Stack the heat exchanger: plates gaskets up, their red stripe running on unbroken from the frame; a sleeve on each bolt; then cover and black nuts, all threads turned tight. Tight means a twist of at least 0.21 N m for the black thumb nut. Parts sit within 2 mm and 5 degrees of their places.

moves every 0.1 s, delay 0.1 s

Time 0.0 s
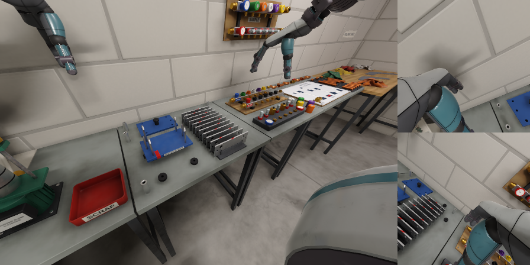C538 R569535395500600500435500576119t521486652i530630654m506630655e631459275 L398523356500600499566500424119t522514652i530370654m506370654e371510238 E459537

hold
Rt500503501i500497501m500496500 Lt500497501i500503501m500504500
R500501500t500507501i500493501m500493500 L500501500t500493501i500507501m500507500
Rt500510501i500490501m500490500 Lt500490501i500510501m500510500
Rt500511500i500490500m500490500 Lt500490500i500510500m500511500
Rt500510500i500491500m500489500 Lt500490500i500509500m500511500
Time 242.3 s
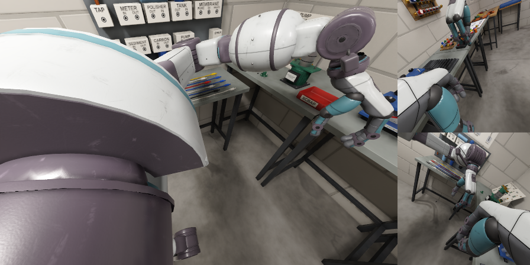C549 R629555260500600500468500595000t522550653i533564655m508563654e598520135 L593578306490598485410497543060t521482653i530402654m505402654e487555392 E580549

L513522485493504501500e516531490
L512523486493503502500e513532490
L511523487493503502500e511532489
L510523488493502501500e507532489
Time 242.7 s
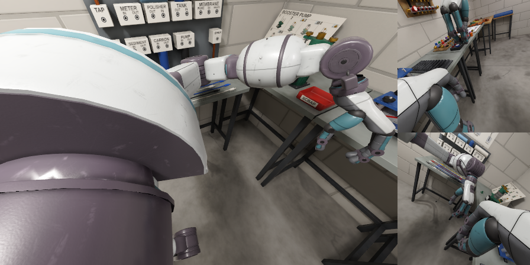C549 R629555260500600500468500595000t522550653i533564655m508563654e598520135 L598586301486596477412499547060t521482653i530402654m505402654e492565389 E580549

L508523488493501501500e504532489
L507522489493501501500e503531488
L507522491493501501500e501530488
L506522492493500501500e500529487
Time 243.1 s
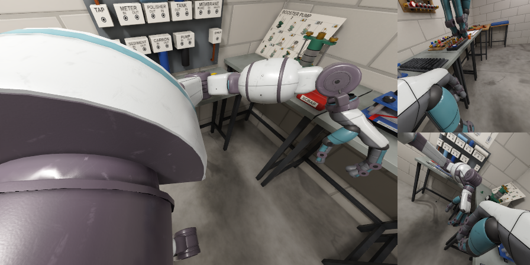C549 R629555260500600500468500595000t522550653i533564655m508563654e598520135 L601597295484592465413503549060t521482653i530402654m505402654e495582383 E580549

L504521493494500502500e499528488
L503519494495500501500e498524488
L503518495495500501500e496522489
L502517496495499501500e496520490
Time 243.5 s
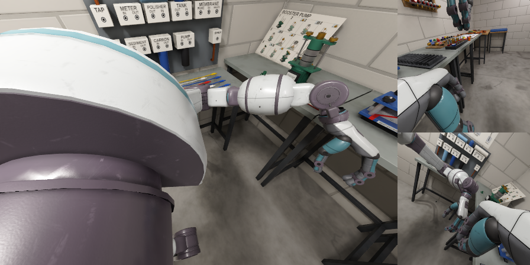C549 R629555260500600500468500595000t522550653i533564655m508563654e598520135 L603606292482589457413506549060t521482653i530402654m505402654e494594377 E580549

L501515497496499501500e496517492
L501513498497499501500e496514492
L501510498497499501500e497511493
L500508498e498509495
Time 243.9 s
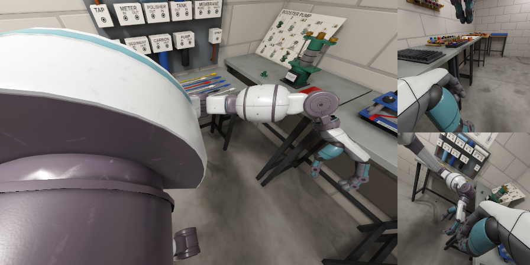C549 R629555260500600500468500595000t522550653i533564655m508563654e598520135 L603611290481586452412507547060t521482653i530402654m505402654e492600374 E580549

L500505499499500500500e499507497
L500503500499500500500
L500501500
hold
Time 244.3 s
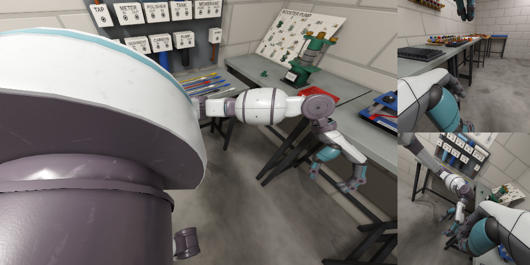C549 R629555260500600500468500595000t522550653i533564655m508563654e598520135 L603612290481585451412507547060t521482653i530402654m505402654e492602373 E580549

hold
hold
Le501507494
Le502519486
Le503526479
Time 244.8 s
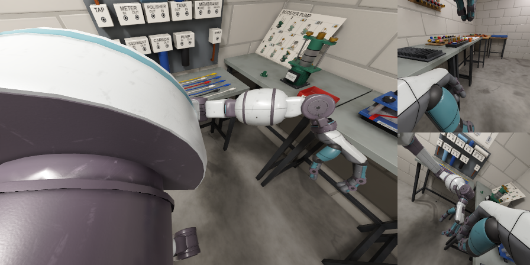C549 R629555260500600500468500595000t522550653i533564655m508563654e598520135 L603612290481585451412508547060t521482653i530402654m505402654e492603372 E580549

Le504528476
Le505527475
L500501500e506527474
Le507526472
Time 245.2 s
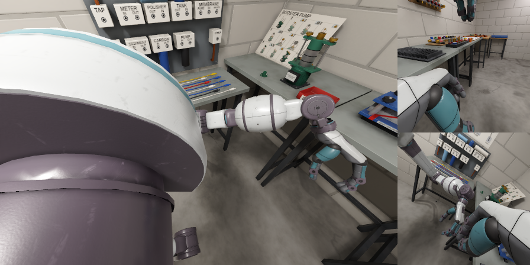C549 R629555260500600500468500595000t522550653i533564655m508563654e598520135 L603612290481585451412508547060t521482653i530402654m505402654e494618360 E580549

Le508525471
L500500500e509524469
Le510523468
L500500500e511521468
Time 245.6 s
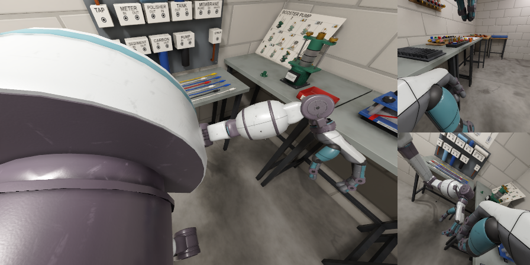C549 R629555260500600500468500595000t522550653i533564655m508563654e598520135 L603613290481585450412508547060t521482653i530402654m505402654e496626350 E580549

Le512520467
Le513517467
Le509511477
hold
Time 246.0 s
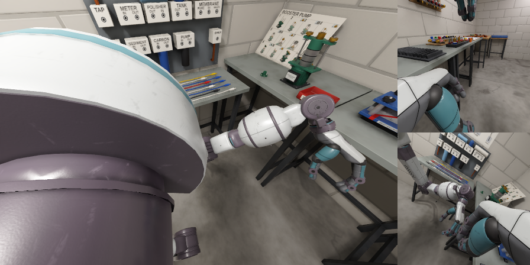C549 R629555260500600500468500595000t522550653i533564655m508563654e598520135 L603612290481585451412508547060t521482653i530402654m505402654e501636333 E580549

L500500500
hold
hold
hold
R500501500e501507500 L500501500
